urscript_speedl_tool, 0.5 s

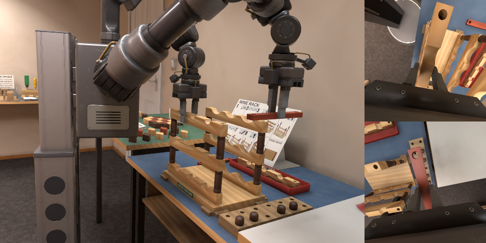R 257 114 784, 0 100 0, 49 0 -87, 23. L 30 184 1018, 0 100 0, 87 0 49, 32. Base. Camera 439, 1 19 98, 100 -5 0

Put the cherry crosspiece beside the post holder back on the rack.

speedl(in_tool([0.000, 0.000, 0.000, 0.00, 0.00, 0.00]), a=5) # right
rq_move(255) # right
speedl(in_tool([0.000, 0.000, 0.000, 0.00, 0.00, 0.00]), a=5) # left
rq_move(154) # left
set_base([0.000, 0.000, 0.000])
